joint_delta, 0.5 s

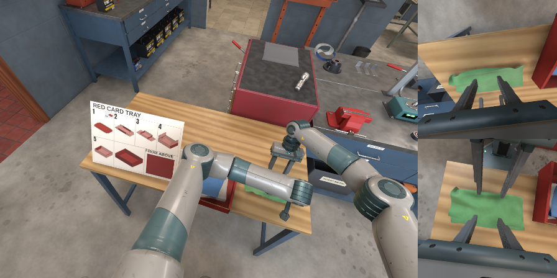R joints 82 5 -99 46 -78 90 -143, 697 -61 860, -29 -1 -96, -4 100 0, 59. L joints 73 8 -93 100 48 -89 95, 607 -65 858, 41 1 -91, -4 100 0, 58. Torso joints 732. Base. Camera 167 178 1650, 62 12 -78, 29 -95 8

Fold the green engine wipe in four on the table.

R470444494375498514416505 L478493490455488525495506 B500500500
